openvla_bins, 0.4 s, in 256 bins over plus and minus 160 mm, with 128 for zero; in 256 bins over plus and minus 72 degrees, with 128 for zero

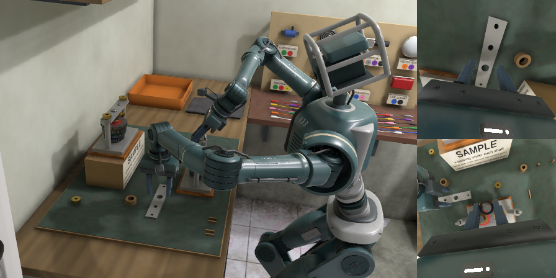R -43 -8 1404, -62 65 44, 14 -46 88, 29. L -157 166 1320, -8 88 46, -99 -13 9, 50. Base. Camera 825, 8 -88 -46

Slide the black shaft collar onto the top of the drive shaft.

141 140 114 127 128 128 0 128 128 129 128 128 128 115 128 128 128
